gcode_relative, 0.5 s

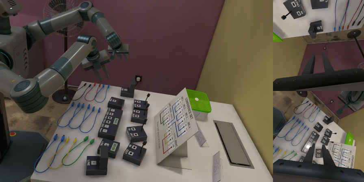R 607 -173 356, 33 41 -85, 89 17 43, 30. L 723 209 318, 33 65 -68, -94 26 -21, 30. Base. Camera 628 -1271 949, 13 85 -51, 99 -6 15

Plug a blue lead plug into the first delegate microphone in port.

T1 G91 G1 X-0.6 Y-1.1 Z0.1
T2 G91 G1 X-0.6 Y-1.1 Z0.6
M100 (base) -51.6 -80.1 14.6
